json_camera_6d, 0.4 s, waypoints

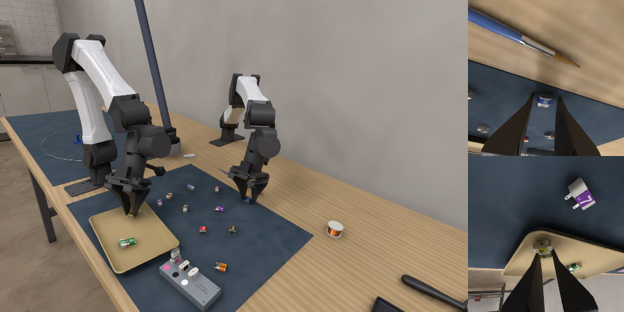R -262 143 653, -17 98 -11, 98 16 -12, 18. L 46 126 769, -26 96 12, 83 29 -48, 33. Camera 439, 8 -91 -41
{"right": {"position": [-0.262, 0.143, 0.653], "rotation": [0.097, 0.127, 0.987, 0.981, 0.156, -0.117], "gripper": 0.018}, "left": {"position": [0.046, 0.126, 0.769], "rotation": [0.491, 0.029, 0.871, 0.830, 0.288, -0.477], "gripper": 0.033}}

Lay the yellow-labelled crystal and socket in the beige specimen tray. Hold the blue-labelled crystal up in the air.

{"right": {"position": [-0.263, 0.145, 0.654], "rotation": [0.092, 0.127, 0.988, 0.981, 0.160, -0.112], "gripper": 0.030}, "left": {"position": [0.046, 0.126, 0.769], "rotation": [0.490, 0.029, 0.871, 0.830, 0.289, -0.477], "gripper": 0.008}}
